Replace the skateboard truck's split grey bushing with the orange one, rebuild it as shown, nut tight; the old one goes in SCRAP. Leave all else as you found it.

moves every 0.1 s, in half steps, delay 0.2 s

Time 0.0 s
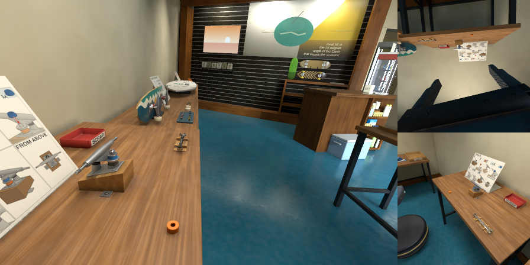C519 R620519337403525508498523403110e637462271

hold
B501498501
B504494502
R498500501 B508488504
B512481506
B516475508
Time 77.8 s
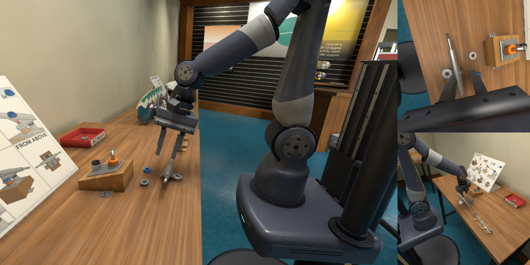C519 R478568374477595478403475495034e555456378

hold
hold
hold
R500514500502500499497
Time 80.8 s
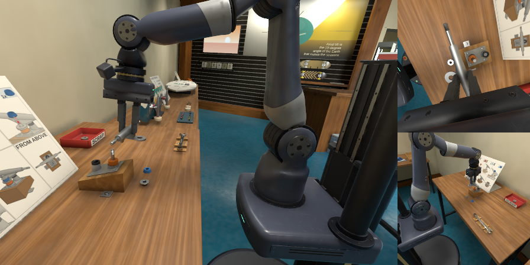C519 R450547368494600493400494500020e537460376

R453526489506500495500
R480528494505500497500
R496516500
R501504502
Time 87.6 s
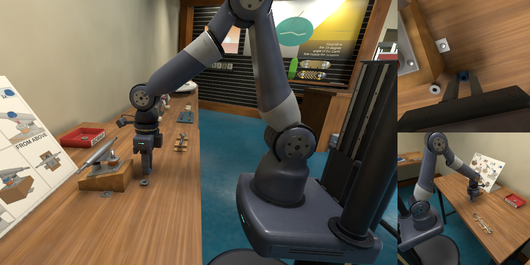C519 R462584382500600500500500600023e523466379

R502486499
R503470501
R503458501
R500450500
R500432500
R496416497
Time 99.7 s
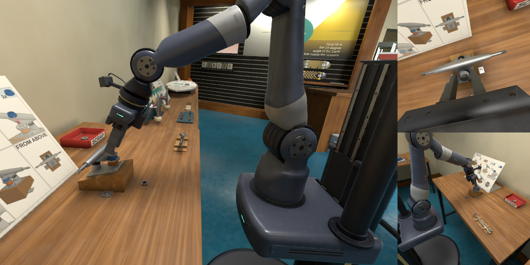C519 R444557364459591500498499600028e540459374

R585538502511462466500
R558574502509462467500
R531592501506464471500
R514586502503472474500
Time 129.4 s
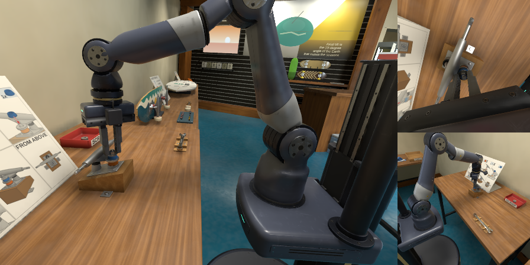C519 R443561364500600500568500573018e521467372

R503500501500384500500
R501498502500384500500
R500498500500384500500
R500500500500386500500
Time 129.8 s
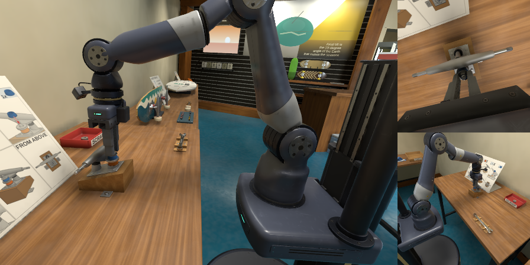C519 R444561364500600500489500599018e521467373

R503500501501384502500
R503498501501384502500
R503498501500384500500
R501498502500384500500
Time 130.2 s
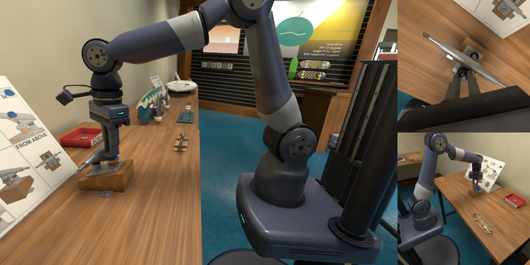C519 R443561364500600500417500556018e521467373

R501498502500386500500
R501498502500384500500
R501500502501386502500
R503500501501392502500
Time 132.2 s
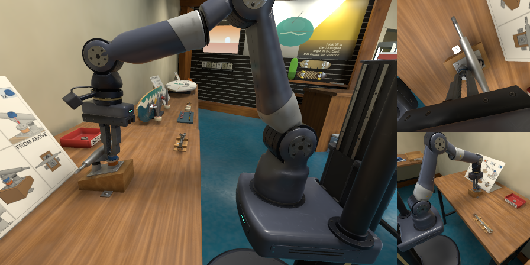C519 R443561364500600501407500536013e521467372

R502500499498606501500
R502500499498606501500
R502500499497606499500
R502500499497608499500
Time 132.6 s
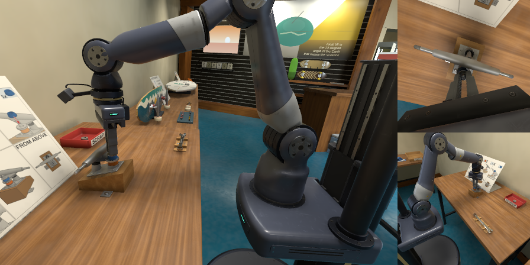C519 R443561364500600500461499592013e521467372

R502500499500606500500
R502500499500602500500
R502500499500576500500
R503500501498546501500
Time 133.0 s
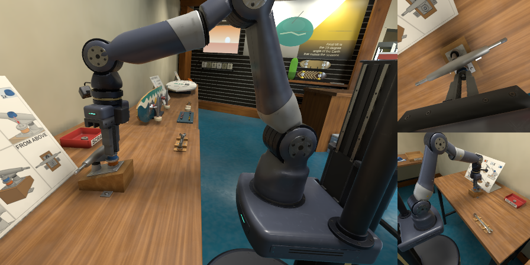C519 R443561364500600500529500596013e521467372

R503500501498522501500
hold
hold
R502500499500500500510
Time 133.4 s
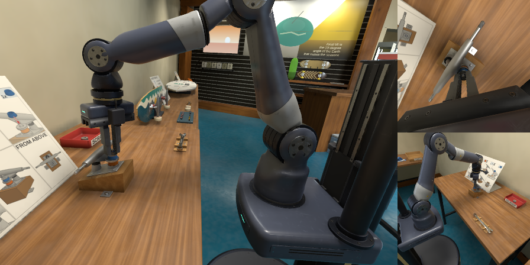C519 R443561364500600500564500577013e521467372

R502500499500500500507
hold
R501498502
R501496502
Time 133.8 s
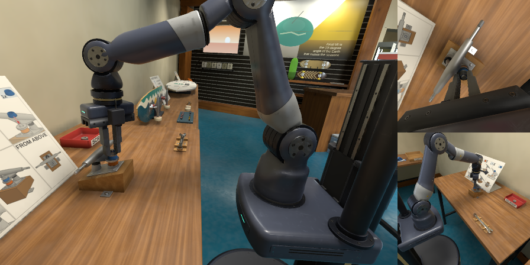C519 R444561364500600500564500577020e521467372

R501488502
R501482502
R501478502
R504476505500502500526
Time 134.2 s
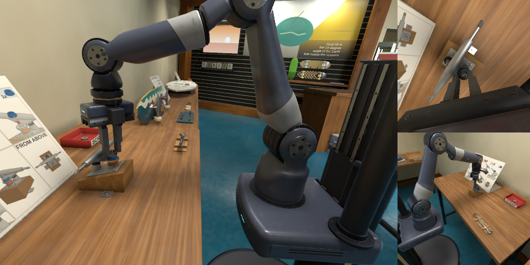C519 R443560364500600500564500577020e521467372

R515476524504510500500
R527478549509520500500
R543486579513528500500
R557494604517534503500
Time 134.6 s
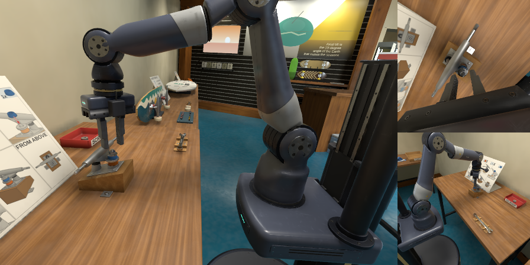C519 R445555366500600501566499575034e524465373

R564498614520536504500
R567500619520538504500
R567500621520538506500
R566504617519538509500
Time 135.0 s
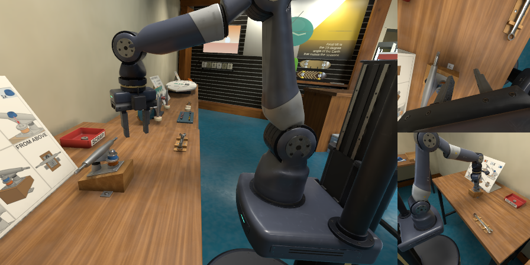C519 R456554386500599513582493557046e534461377

R565518615520538510500
R563536612520538510500
R555554600520536510500
R545562583518530509500
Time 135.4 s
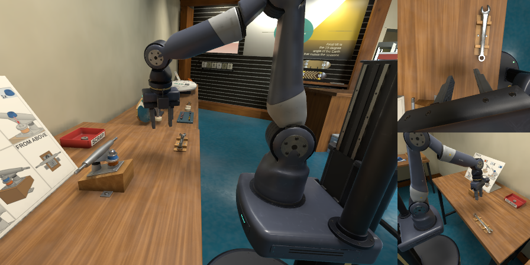C519 R470555412499596527595492530046e544458381

R535558565515524508500
R528548551512520507500
R518534534508514507500
R510522522504508505500
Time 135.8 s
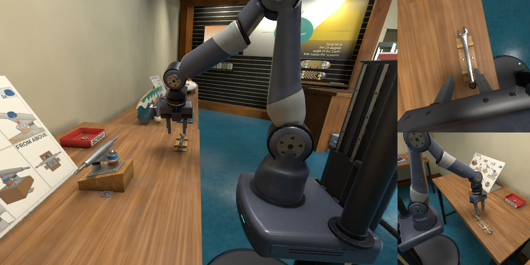C519 R480567430500592538600497506046e542459385

R507510510
hold
hold
hold
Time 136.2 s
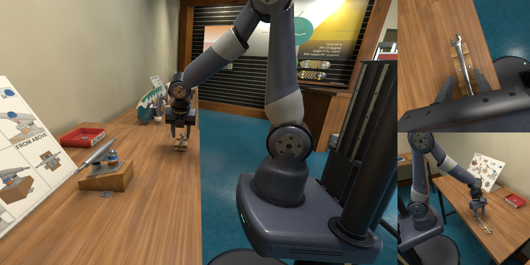C519 R483573435500591542600500499046e539460387

hold
R503518501500500500479
R504536503
R504540503
R502530499
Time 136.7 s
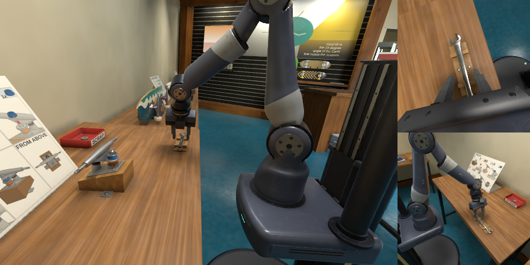C519 R483577435500591542600500499036e537461388

R502516499
hold
hold
R500498500501500502475
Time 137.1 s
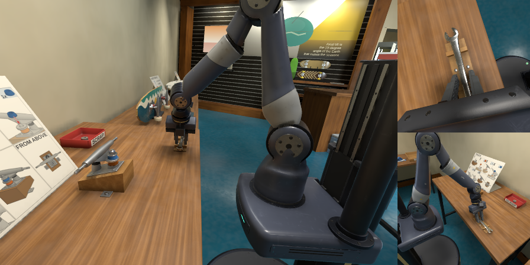C519 R484581435500591542600500499025e534462390

hold
hold
hold
hold
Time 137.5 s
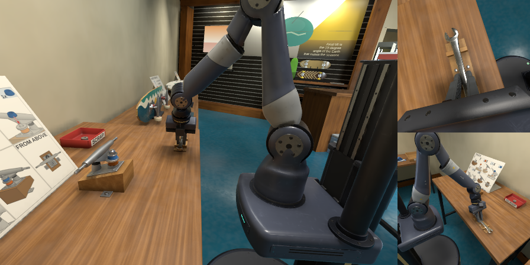C519 R484581435500591542600501499014e534462390

hold
R502480499
R502462499499496498500
R496458491493476490500
R489462485486454484500
R484462481483442482500
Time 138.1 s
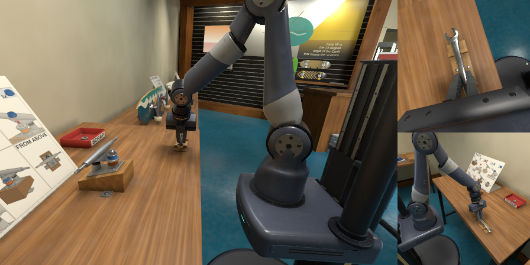C519 R484577435500591542600500500013e537461388

R484460479481436482500
R483464477482434484500
R482464475482432486500
R481468474483432488500
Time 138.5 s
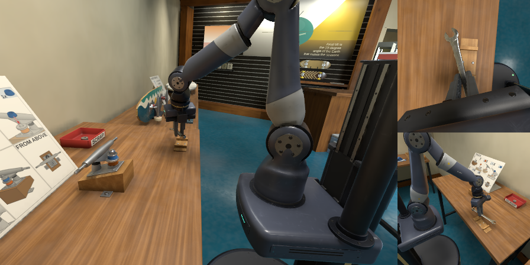C519 R480567431496596528588490546013e544459386

R479472474483432492500
R478476473482430495500
R478478471483430497500
R477482469485430500500
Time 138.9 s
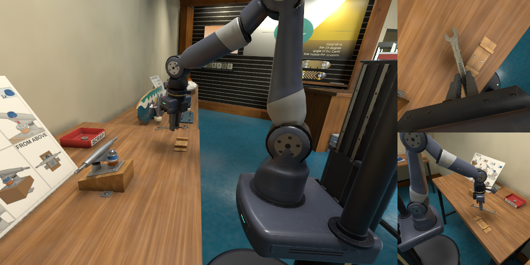C519 R476562426494599515559492580013e545458386

R476486467486428504500
R475490465485430507500
R472494464486430509500
R472498464487432510500
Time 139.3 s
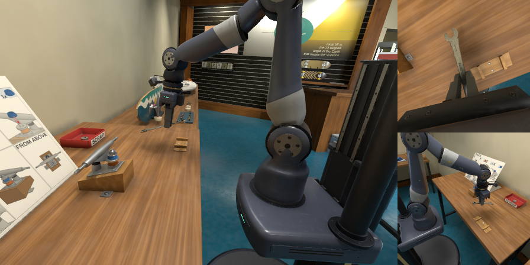C519 R471558419490600499510502599013e544459387

R472498463487432515500
R472500463486432518500
R470498463488432521500
R471500461489432523500
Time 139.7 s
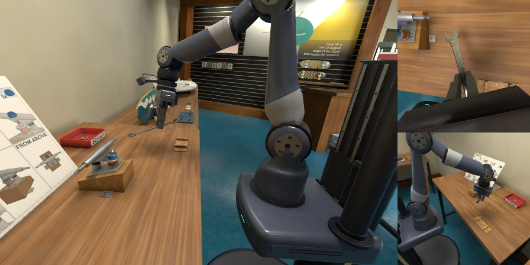C519 R465557411487598483459511591013e540460388

R472502458489436525500
R475508456493448523500
R480514452495460518500
R488518459496478511500
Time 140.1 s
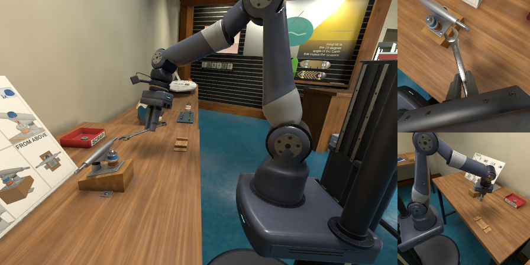C519 R457558401484593466416506554013e534462390

R494516472
R500508485
hold
R502498499
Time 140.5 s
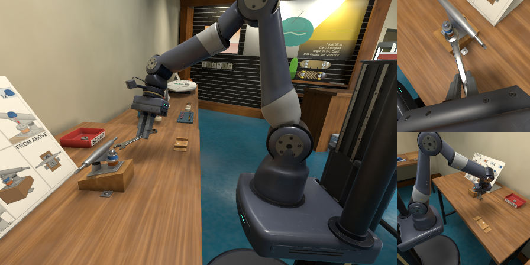C519 R454561394483591462409501542013e532463390

hold
hold
R500498496
R500498491
R501498488
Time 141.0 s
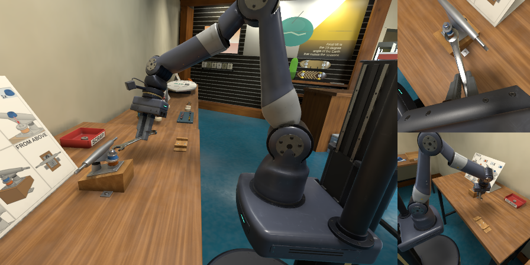C519 R454561393483591462409501542013e532463389

R499498489
R499498489
R499498489
R501498488
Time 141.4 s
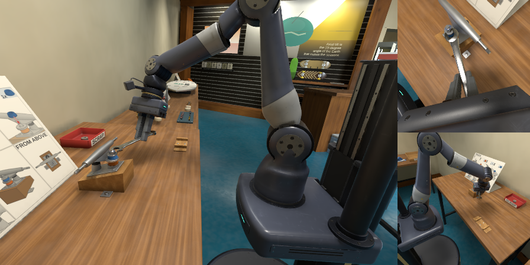C519 R454561391483591462410501543013e532462388

R501498488
R501498488
R499498489
hold
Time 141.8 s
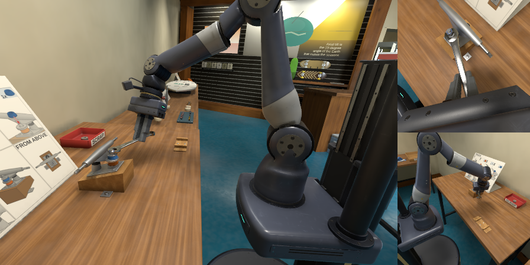C519 R454561388482591462410500543013e532462387

hold
R502500499
hold
R504500498500500500500
R511500495500508500500
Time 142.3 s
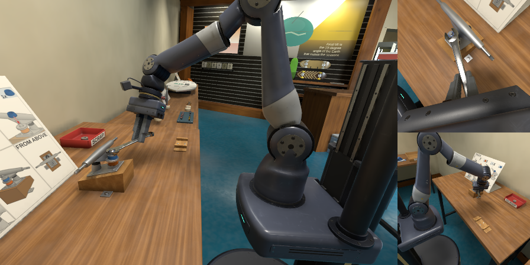C519 R453561387483591462410501543013e532462387

R518502492500518500500
R529502482500532500500
R537500474500544500500
R540500468500550500500
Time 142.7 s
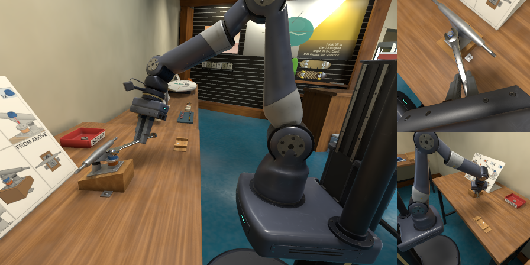C519 R455561386478591464415500552013e535461386

R538500463497550499500
R534500460497550499500
R530500455497550499500
R526500452497548499500
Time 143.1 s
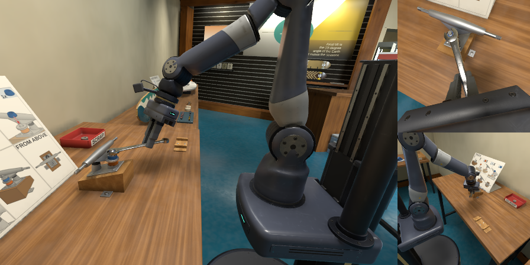C519 R463561380466591476441499581013e548457381

R523500450496550500500
R518502448496548500500
R512502446495548498500
R507502444495548498500
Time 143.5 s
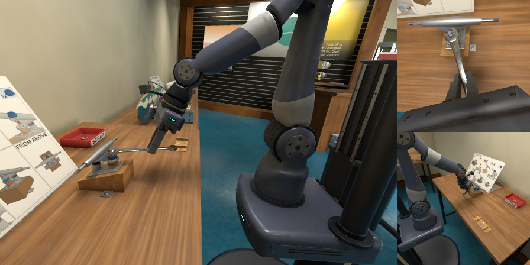C519 R467561370458591493481499598013e559456377

R501502445496548500500
R495502443496550500500
R488502442494550501500
R482502442495550503500
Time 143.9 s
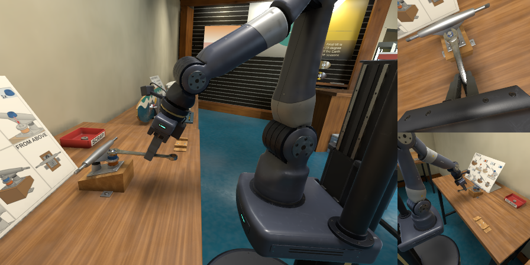C519 R467561361459591509519498598013e556456375

R476502443495550503500
R468502445494552501500
R462500447492550502500
R455500450493552503500
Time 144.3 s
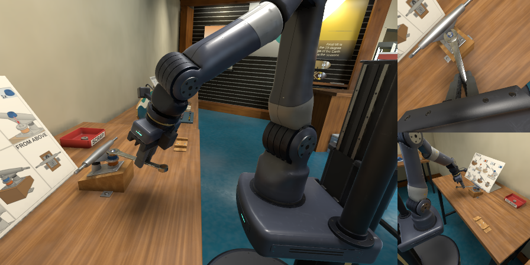C519 R465561353464590523551498586013e549457370

R449500453494550505500
R448500460494546505500
R447500467494540507500
R450500473494534507500
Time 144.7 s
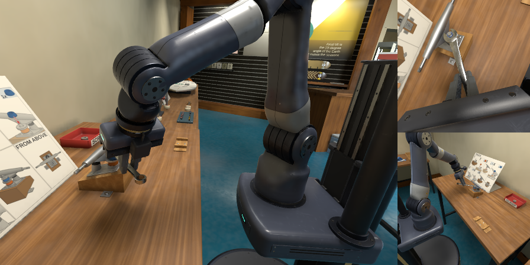C519 R458561345478591536582497557014e533463359

R452500478494526507500
R457500483495520509500
R460500485495516509500
R462500489495508509500
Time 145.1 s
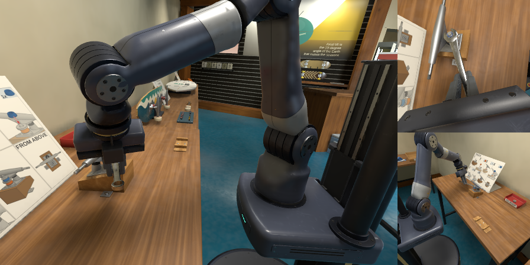C519 R454561342486591540592497539013e527466356

R464500490495502509500
hold
hold
hold
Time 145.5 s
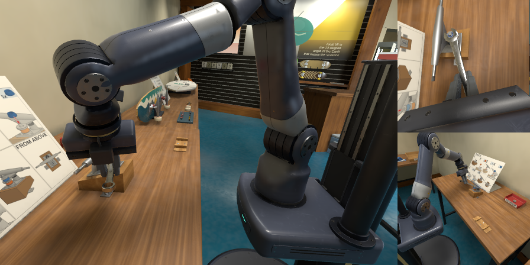C519 R452561342489590541595497532013e523469354

R468500493
R465498492
R464498493495496509500
hold
hold
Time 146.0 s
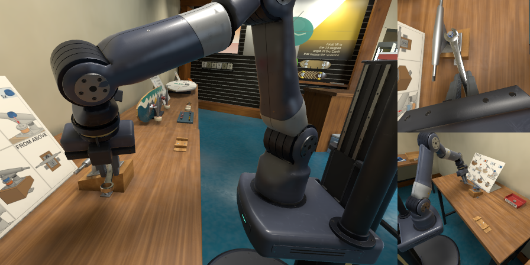C519 R452561341490590541595496531013e522469354

R464498493
R462498494
hold
hold
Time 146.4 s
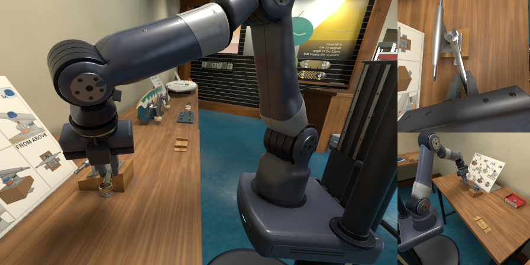C519 R452561341491591541595496531013e522469354

R469498495
R476498496
R484498499
R491498500496492511500
R498500501497492508500
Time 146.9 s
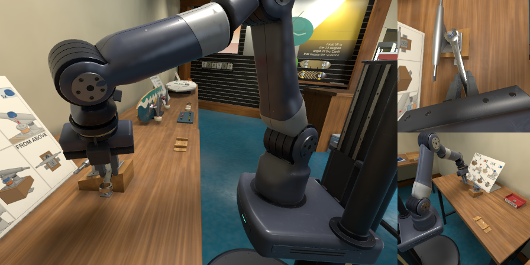C519 R452561341490591541595497531013e523469354

R504500503
hold
R501498502
hold
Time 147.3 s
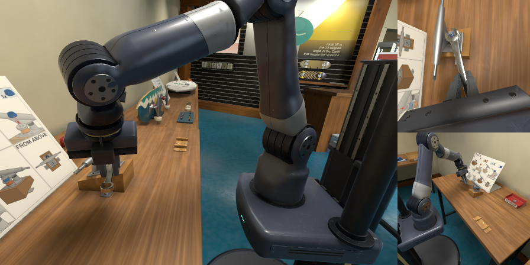C519 R452561341485590540594501534013e526467355

hold
R505498496
R510498489500498500500
R514498482
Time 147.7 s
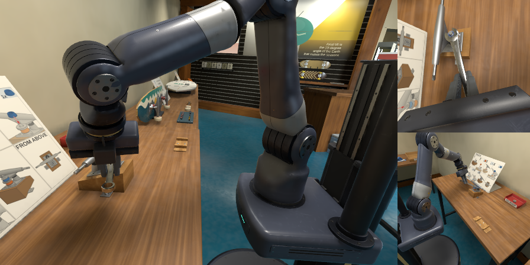C519 R452561341484591539594501534013e526467356

R514498482
R513498485
R513494485
R514476487
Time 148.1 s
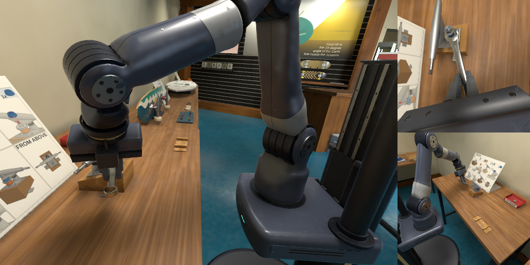C519 R455561338484591539594501535013e527467354

R515456493
R520454524500504500500
R524464557499506498500
R527480587499508498500
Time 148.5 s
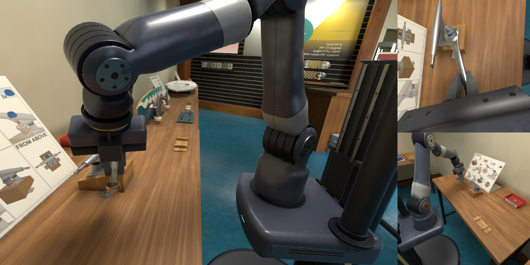C519 R458554337484591539594501534013e532464356

R526494598500510500500
R527502605500510500500
R527504605500510500500
R527502605500510500500
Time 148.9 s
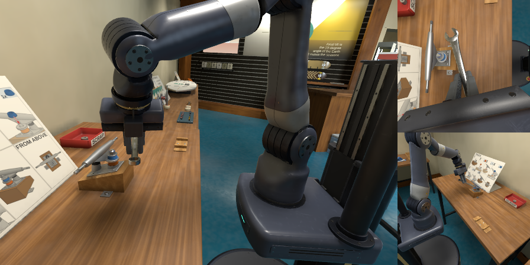C519 R464552357488591539596501528013e540460366

R526502603502510499500
R525502601502510499500
R525502601503510501500
R527504605501510502500
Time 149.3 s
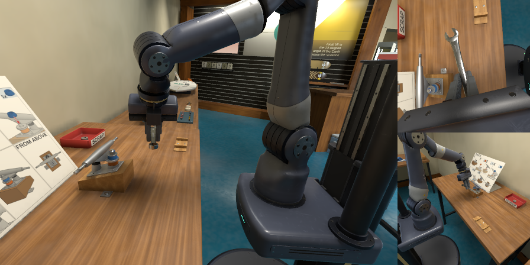C519 R469553376490591540598501522013e545458372

R526506603500510500500
R524512604502510499500
R522522600502510499500
R522532595503510501500
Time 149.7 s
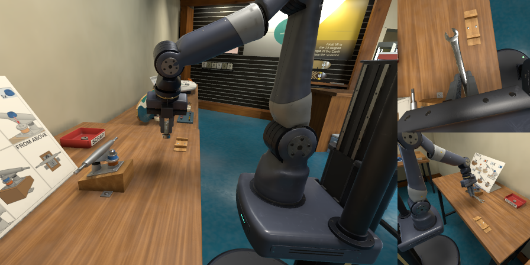C519 R475555402494591540599501513013e551457377

R522542594503510501500
R521552587502510499500
R520558581502510499500
R517560574503508501500
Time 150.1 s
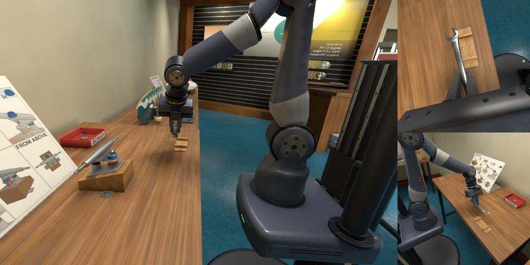C519 R479562419496591541600501507013e549457380

R513554562501506502500
R508548540500504500500
R504540518
R500528504
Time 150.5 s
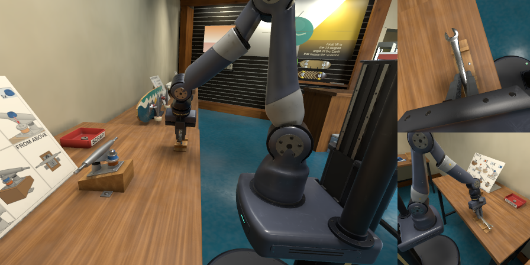C519 R483575434499591541600501501013e540460387

R500518500
R500508500
hold
hold
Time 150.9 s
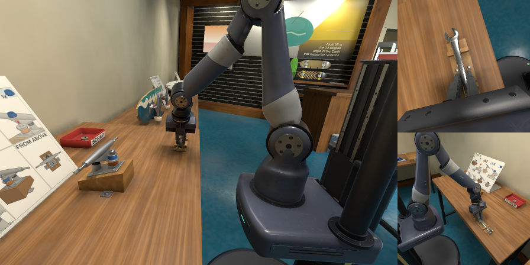C519 R483581436499591542600501500013e534462390

R500500500500500500514
hold
hold
hold
